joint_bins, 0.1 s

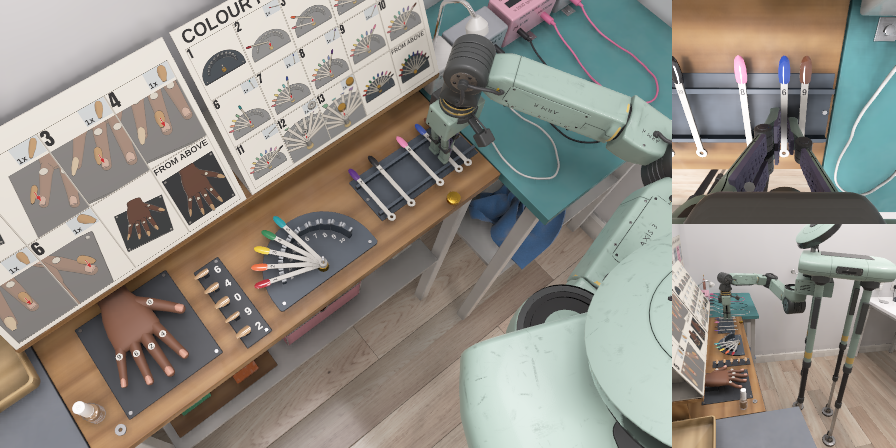R joints 60 97 -78 116 -79 98 -147, 655 -14 30, 0 0 -100, 40 -92 0, 7. Torso joints 554. Base. Camera 109 338 1048, 40 -10 -91, -24 -97 1

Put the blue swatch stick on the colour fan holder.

128 130 131 127 131 130 128 1 128 128 128 128
